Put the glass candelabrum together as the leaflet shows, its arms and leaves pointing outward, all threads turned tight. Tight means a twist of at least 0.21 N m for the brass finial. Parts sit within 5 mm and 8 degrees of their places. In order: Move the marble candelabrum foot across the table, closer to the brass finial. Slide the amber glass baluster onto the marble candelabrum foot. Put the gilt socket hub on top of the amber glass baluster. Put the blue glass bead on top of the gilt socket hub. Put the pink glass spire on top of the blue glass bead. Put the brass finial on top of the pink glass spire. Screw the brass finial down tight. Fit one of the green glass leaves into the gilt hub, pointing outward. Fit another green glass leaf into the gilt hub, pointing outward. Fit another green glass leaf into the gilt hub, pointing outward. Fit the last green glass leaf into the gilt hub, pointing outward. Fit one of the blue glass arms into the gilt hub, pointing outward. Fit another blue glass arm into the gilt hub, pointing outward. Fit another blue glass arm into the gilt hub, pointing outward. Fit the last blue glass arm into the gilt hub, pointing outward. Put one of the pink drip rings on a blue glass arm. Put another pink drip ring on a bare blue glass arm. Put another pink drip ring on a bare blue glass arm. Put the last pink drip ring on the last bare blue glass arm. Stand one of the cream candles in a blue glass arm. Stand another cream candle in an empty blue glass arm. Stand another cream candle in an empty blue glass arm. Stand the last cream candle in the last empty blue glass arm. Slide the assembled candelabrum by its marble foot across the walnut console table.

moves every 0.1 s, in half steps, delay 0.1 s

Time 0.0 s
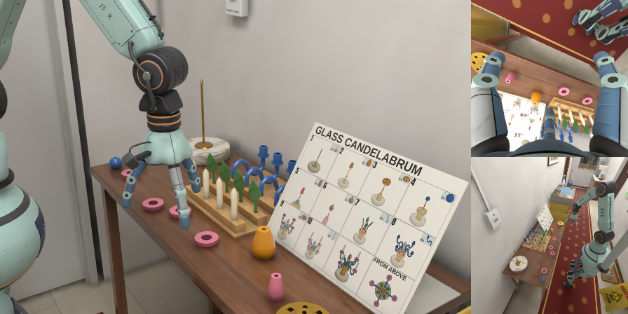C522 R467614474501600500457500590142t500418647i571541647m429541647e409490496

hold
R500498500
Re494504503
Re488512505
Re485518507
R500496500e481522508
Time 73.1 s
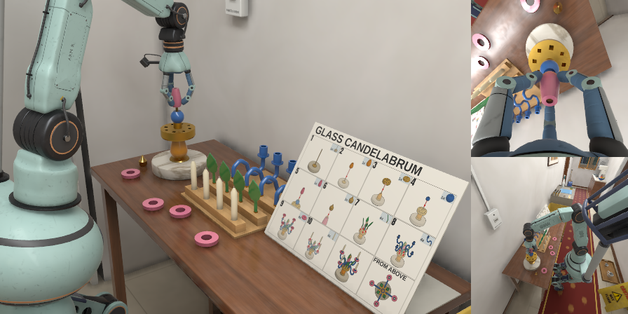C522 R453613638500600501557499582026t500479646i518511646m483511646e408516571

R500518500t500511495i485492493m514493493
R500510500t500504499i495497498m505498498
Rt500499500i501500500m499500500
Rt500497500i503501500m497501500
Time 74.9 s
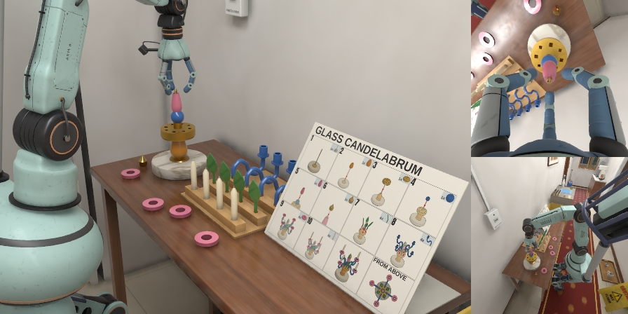C522 R452598638501600501549499587046t500469647i527516647m473516646e406515567

R476462506498432500500
R475478508498428500500
R471500509498430502500
R465522511500438502500
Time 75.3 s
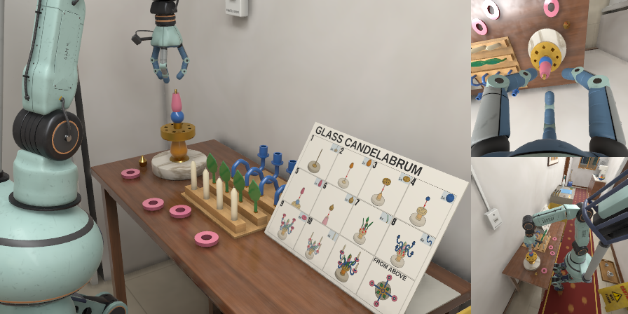C522 R447593640500600500498500600046t500469647i527516647m473516646e404514566

R463556511500462500500
R465582511
R465594511
R465598509
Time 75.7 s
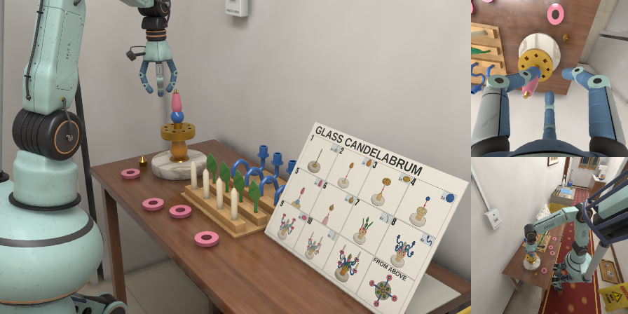C522 R439609643501600500482500598046t500469647i527516647m473516646e405515569

R465596509
R465596509
R465596509
R465594509
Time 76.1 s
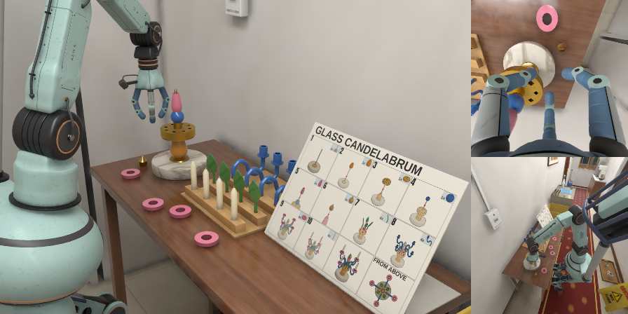C522 R432628644501600500482501598046t500469647i527516647m473516646e406517575

R465592509
R469586509
R474566506
R482544504
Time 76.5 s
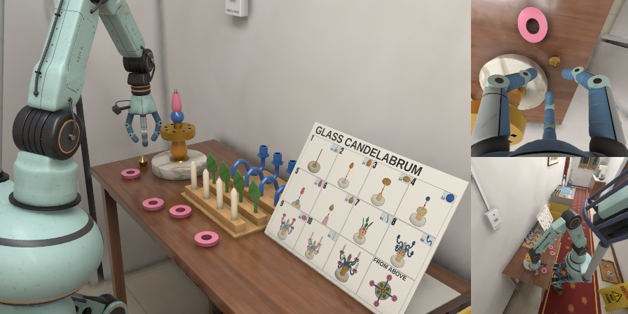C522 R424649646500600499482501598046t500469647i527516647m473516646e409523588

R490524503
R496512500
hold
hold
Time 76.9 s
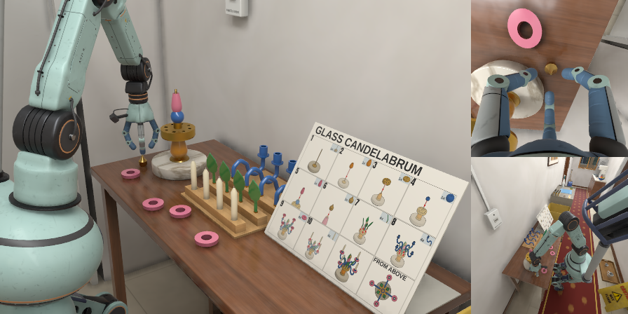C522 R423652647500600500482500598046t500469647i527516647m473516646e409525590

hold
hold
R498518502
R496538504
R496548504500498500500
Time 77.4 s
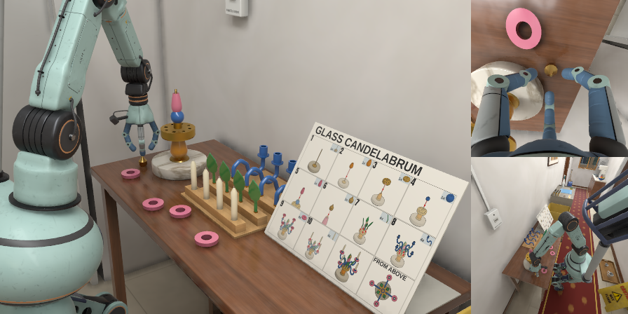C522 R423655647500600500482500598046t500469647i527516647m473516646e410525591

R496550500t500505500i496497500m504497500
R498540498
R500526500t500505500i496497500
R500514500t500505500i495498500m504498500
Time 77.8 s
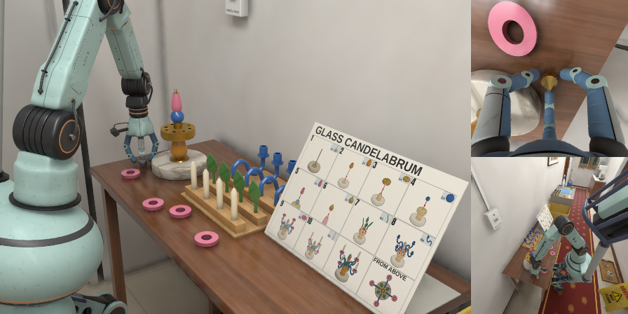C522 R422664647500600500481500598039t500473647i524514647m476514647e411530598

Rt500505500i496498500m504498500
R500500500t500505500i495498500m504498500
Rt500505500i496497500m504498500
Rt500505500i496497500m504498500
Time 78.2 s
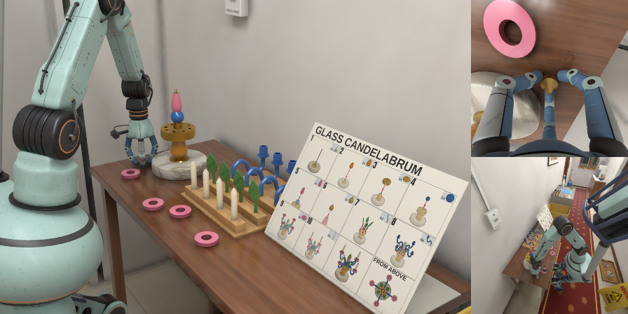C522 R422665647500600500481500598027t500479647i519511647m481511647e412531599

Rt500500499i496497500m504498500
R500502500t500499500i499500500m504497500
Rt500508496i490494495m509495495
Rt500517493i481489489m519489489
Rt500520490i477487485m522487485
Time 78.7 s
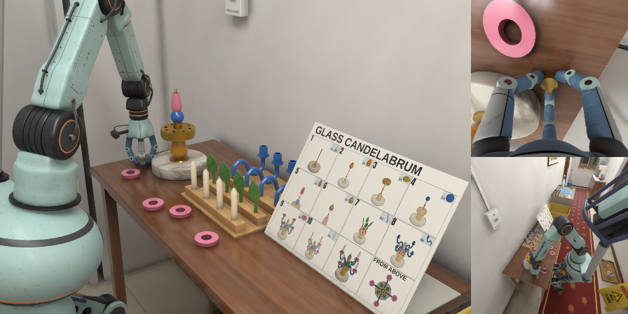C522 R422665647500600500481500598022t500482646i517509646m484509646e412531599

Rt500515493i481490489m518490489
hold
hold
R500476500
R502448500
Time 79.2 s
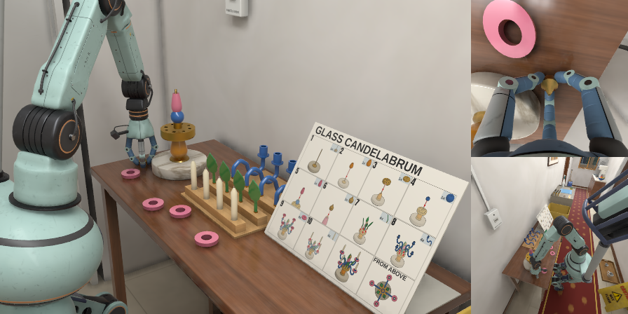C522 R422665647500600500481500598021t500482646i516509646m484510646e411530598

R508424497
R516408497t500515493i481490489m520489489
R522398496t500517492i478488487m522487487
R524396494t500519490i476487485m524486484
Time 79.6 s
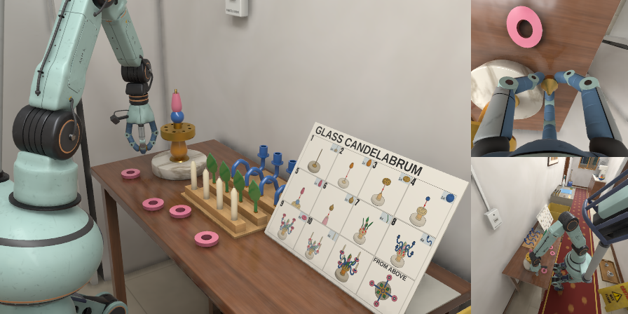C522 R425647647500600500481500598021t500482646i516509646m484510646e408522586

R525394492t500520490i475486484m525485483
R525396492
R528396493i475487484
R526396496
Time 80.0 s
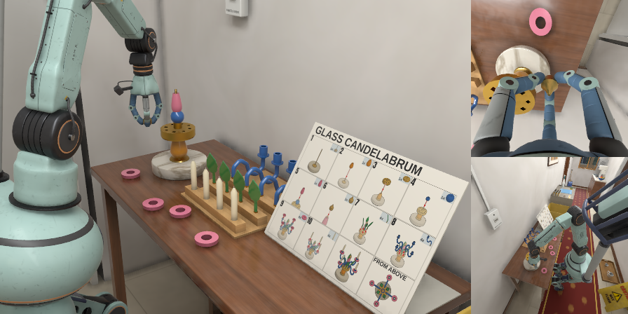C522 R430624645500600501481500598020t500483646i515509646m483510646e405516573

R526394494
R528396493498498500500
R530410493498480500500
R531424491500458500500
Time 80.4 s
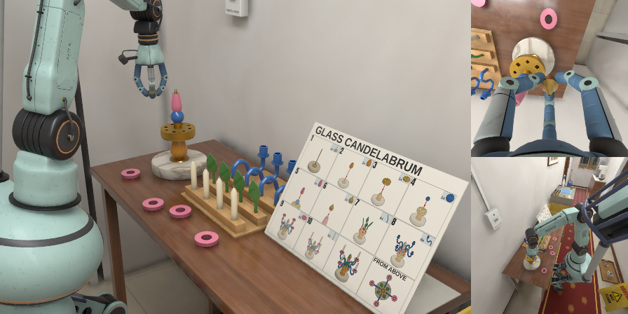C522 R436601644500600500479500598020t500483646i515509646m483510646e403514566

R529450491500438502500
R527474491500426500500
R526490494500422500500
R526494494500422500500
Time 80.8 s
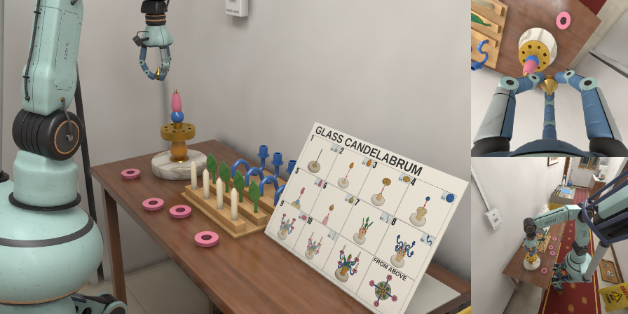C522 R441592642500600501441499581020t500483646i515509646m483510646e403514565

R524498494500422500500t500520489m526486483
R524500494500422500500
R524500494500420500500
R523498492500420498500
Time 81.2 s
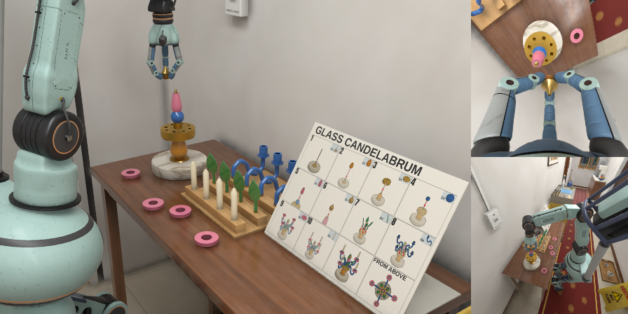C522 R447592640499600500404499527020t500483646i515509646m484510646e404514566

R523498492500422498500
R522500494500424500500
R518500496500440500500
R512500497500458500500
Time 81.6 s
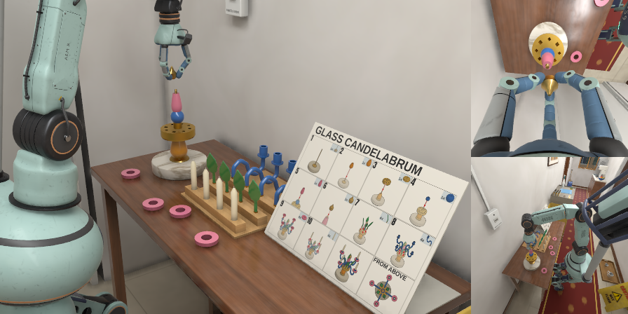C522 R452592639500600500404500471020t500483646i515509646m484510646e405515567

R506500497500476500500
R504500498500490500500
hold
hold
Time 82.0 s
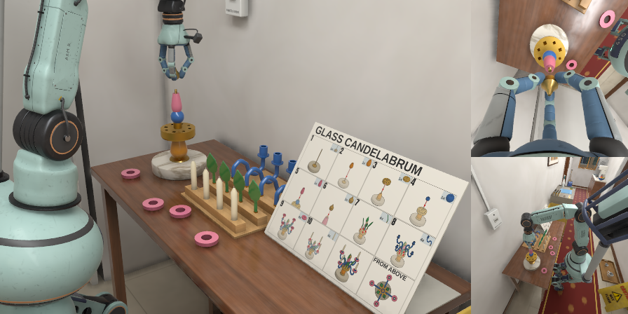C522 R454591638500600500410500456020t500483646i515509646m484510646e406515567

hold
hold
R500500500500498500500
Ri475488484m526486483
hold
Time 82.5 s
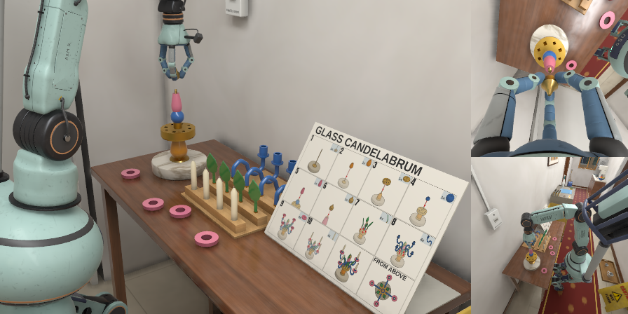C522 R454592638500600500410500456020t500483646i515510646m484510646e406515567

hold
R500516500
R500530498
R500530498
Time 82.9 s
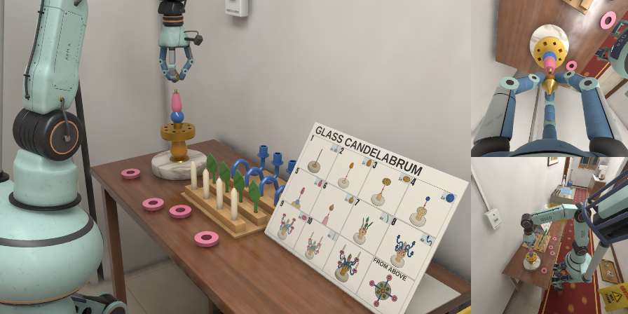C522 R454594638500600500410500456020t500483646i515510646m483510646e406515568

R500522500
R500514500
R500508500
R500506500
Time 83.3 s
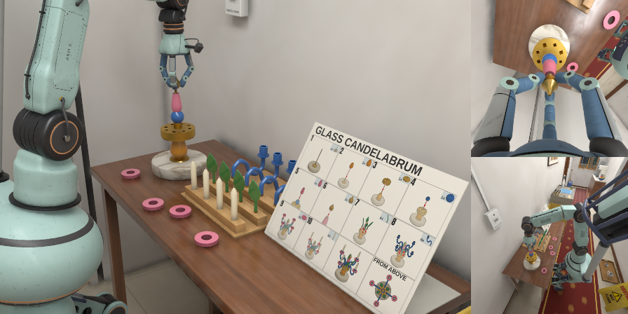C522 R454599638500600500410500456020t500483646i515510646m483510646e406515568

R500508500
R500508500t499520489m526487484
R500506500
R500504500
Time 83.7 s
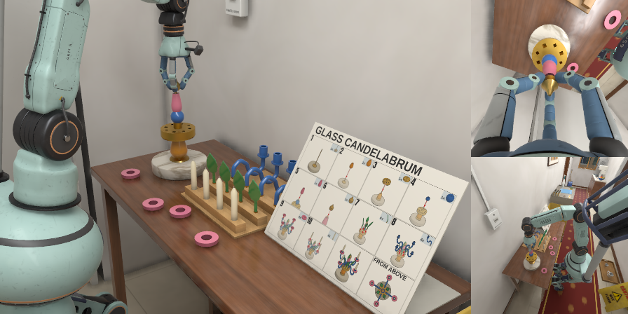C522 R454600638500600500410500456020t500484646i515510646m484510646e407515569

hold
hold
hold
R500504500
R500506500
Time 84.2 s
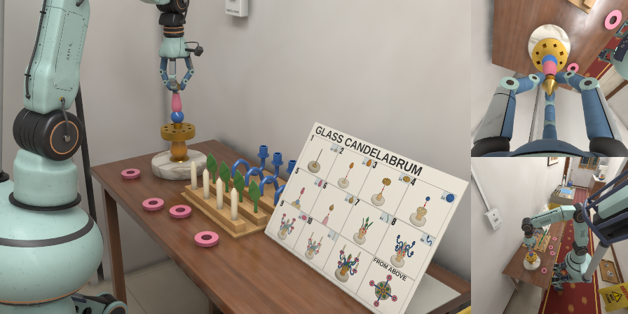C522 R454601638500600500410500456020t500484646i515510646m484511646e407515569

R500504500t499519489i474488484m527486483
Rt499519489m526486483
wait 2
R500504500500532500500
R500504498500566500500
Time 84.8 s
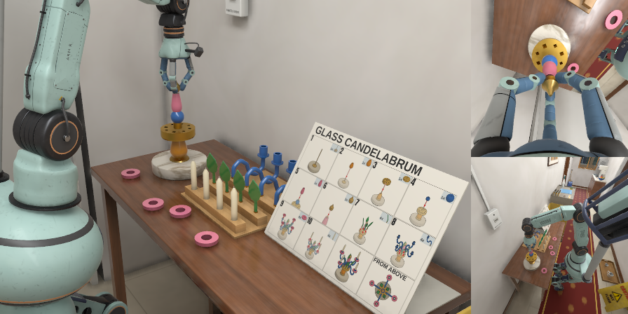C522 R454601638500600500407500465020t500484645i515510646m484511646e407515569

R498504498500588500500
R498504500500604500500
R498504500498610500500
R498504500498612500500
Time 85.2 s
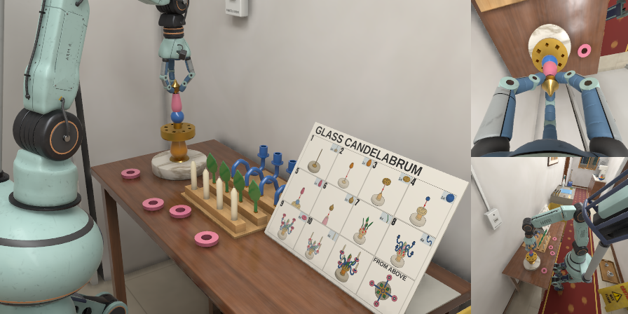C522 R454601638500600501407500536020t500484645i515510646m484511646e407515568

R498504502500610500500
R498504502500610498500
R498504502498612500500
R498504502498612500500t499518490i474489485
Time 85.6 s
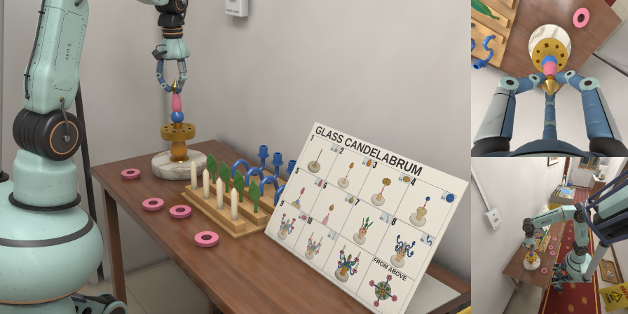C522 R453601638500600500463500593020t500484645i515510646m484511646e406515568

R500504502500610500500
R500504504500612500500
R500504504500612500500
R500504504500610500500
